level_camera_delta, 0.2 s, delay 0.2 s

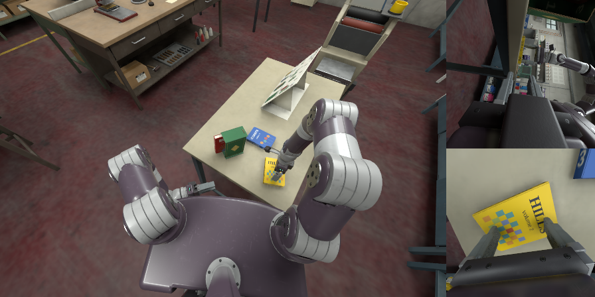R 279 795 342, 0 100 0, 40 0 92, 93. L -53 817 266, 96 0 28, 1 -100 -1, 32. Base. Camera 1627, 0 86 51, 100 0 0

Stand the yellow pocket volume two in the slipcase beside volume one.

R456508487499467501501 L500500500500500500500 B500500500
